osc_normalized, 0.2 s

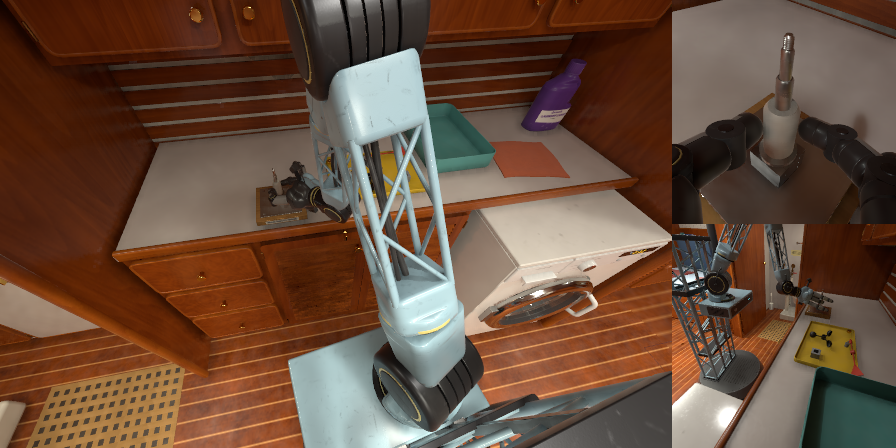R 692 146 994, 80 49 -35, 53 -85 3, 28, tips 0 -29 175, 30 95 176, 0 22 178, -30 95 176. Base. Camera 13 179 1593, 60 -20 -77, -32 -95 0

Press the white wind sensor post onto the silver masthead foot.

[-0.100, -0.073, 0.068, -0.005, 0.009, -0.007, 0.45, 0.000, -0.018, 0.005, 0.000, 0.086, -0.049, 0.000, 0.023, 0.002, 0.000, 0.083, -0.049, 0.000, 0.000, 0.000]
